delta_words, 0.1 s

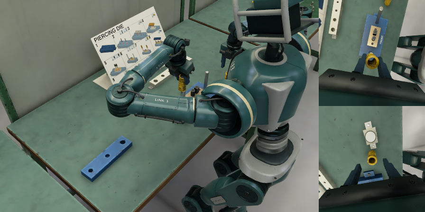R 339 915 1256, 0 100 0, 75 0 -66, 64. L 97 810 1034, 22 94 26, 76 1 -66, 32. Base. Camera 1834, 0 68 73, 100 0 0

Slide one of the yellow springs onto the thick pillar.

R near 1 L right 6 down 7 away 7 tipaway 0 close 8 B500500500
